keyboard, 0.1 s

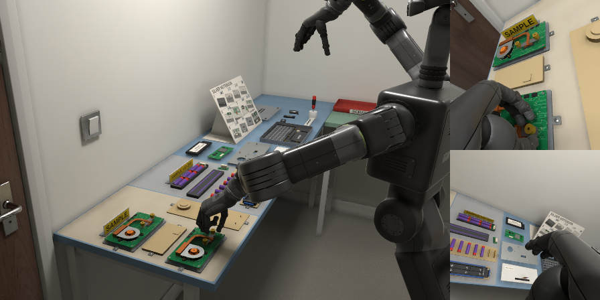R 285 173 1333, 0 100 0, -70 0 71, 96, tips 15 -12 123, 21 106 124, 4 106 125, -13 107 122, -28 104 102. L -20 685 1066, 0 100 2, 100 0 5, 19, tips 15 -30 125, 24 -64 125, 6 -64 125, -10 -40 66, -21 -39 60. Base. Camera 725, 1 37 93, 100 -3 0

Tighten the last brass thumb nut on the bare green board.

L> q12
